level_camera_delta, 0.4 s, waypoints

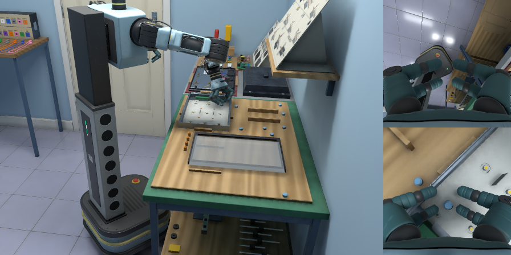R 180 743 1641, 32 86 -40, -78 0 -62, 29, tips 19 -22 109, 19 22 109, -19 23 109, -19 -23 109. L -235 664 2046, 0 100 0, 99 0 11, 15, tips 19 16 109, 19 -15 109, -19 -15 109, -19 16 109. Base. Camera 777, 1 47 88, 100 -2 0

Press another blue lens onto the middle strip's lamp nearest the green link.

R541488506509461523499t500499500i500500500m500500500r500501500 L500500500500500500501t500500500i500500500m500500500r500500500 B500500500
